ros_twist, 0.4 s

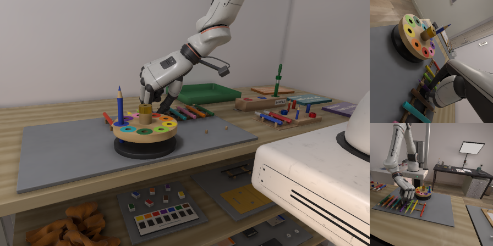R 612 149 33, 41 -2 -91, 4 100 -1, 0, tips 21 53 177, 23 80 178, 9 62 96, -14 57 85, -30 58 77. Base. Camera -51 464 273, 79 -50 -35, -52 -85 4

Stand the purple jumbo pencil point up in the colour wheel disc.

twist: {linear: {x: -0.001, y: 0.002, z: 0.017}, angular: {x: 0.02, y: 0.02, z: -0.02}}
gripper: {position: 0.000}
thumb: {thumb_x: 0.000, thumb_y: 0.000, thumb_z: 0.000}
index: {index_x: 0.000, index_y: 0.000, index_z: 0.000}
middle: {middle_x: 0.000, middle_y: 0.000, middle_z: -0.009}
ring: {ring_x: -0.002, ring_y: 0.001, ring_z: -0.007}
little: {little_x: -0.002, little_y: 0.004, little_z: -0.007}
cmd_vel: {linear: {x: 0.000, y: 0.000}, angular: {z: 0.000}}
